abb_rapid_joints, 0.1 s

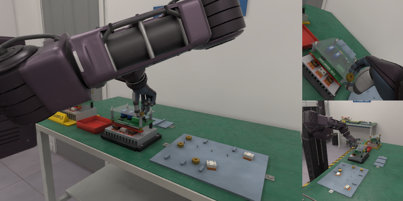R joints 120 43 -119 133 62 -65 90, 443 -90 125, -1 0 -100, 99 14 -1, 25, tips 12 21 104, 20 59 105, 5 59 105, -8 34 55, -19 34 49. Torso joints 565. Base. Camera -59 -476 324, 80 55 -24, 57 -82 2
MoveAbsJ [119.9,43.4,-118.6,132.7,62.2,-65.1,89.5], vmax, fine, tool0;
g_MoveTo 25.1;
Set_thumb [12.0,20.9,104.1];
Set_index [19.8,58.7,104.9];
Set_middle [5.1,58.5,104.9];
Set_ring [-8.5,33.8,55.4];
Set_little [-18.7,33.8,49.1];
Set_torso [564.8];
Set_base [0.0,0.0,0.0];

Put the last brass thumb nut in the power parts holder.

MoveAbsJ [126.5,28.0,-125.3,129.2,71.9,-76.3,123.8], vmax, fine, tool0;
g_MoveTo 25.3;
Set_thumb [12.1,21.1,104.1];
Set_index [19.8,58.8,104.9];
Set_middle [5.0,58.2,104.8];
Set_ring [-8.4,34.0,54.7];
Set_little [-17.7,32.8,50.0];
